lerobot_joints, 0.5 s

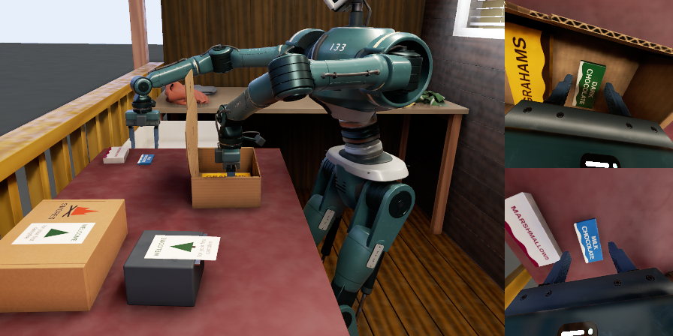R joints 87 42 -107 50 101 -73 -67, 583 -413 59, 1 0 -100, -96 29 -1, 69. L joints 92 9 -116 95 90 -64 68, 399 -8 27, 0 -1 -100, 30 95 -1, 59. Torso joints 447. Base. Camera 761 1055 476, -35 -88 -33, -93 37 1
{"right_j1.pos": 86.9, "right_j2.pos": 42.4, "right_j3.pos": -107.1, "right_j4.pos": 49.9, "right_j5.pos": 100.6, "right_j6.pos": -73.4, "right_j7.pos": -66.6, "right_grip.pos": 63, "left_j1.pos": 91.6, "left_j2.pos": 9.2, "left_j3.pos": -116.1, "left_j4.pos": 95.0, "left_j5.pos": 89.5, "left_j6.pos": -63.8, "left_j7.pos": 67.9, "left_grip.pos": 54, "t1.pos": 447.4, "forward.pos": 0.0, "left.pos": 0.0, "turn_left.pos": 0.0}

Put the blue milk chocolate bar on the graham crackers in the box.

{"right_j1.pos": 86.9, "right_j2.pos": 42.4, "right_j3.pos": -107.1, "right_j4.pos": 49.8, "right_j5.pos": 100.6, "right_j6.pos": -73.4, "right_j7.pos": -66.6, "right_grip.pos": 63, "left_j1.pos": 101.2, "left_j2.pos": 12.3, "left_j3.pos": -109.2, "left_j4.pos": 100.0, "left_j5.pos": 98.5, "left_j6.pos": -71.5, "left_j7.pos": 66.9, "left_grip.pos": 54, "t1.pos": 447.2, "forward.pos": 0.0, "left.pos": 0.1, "turn_left.pos": 0.0}
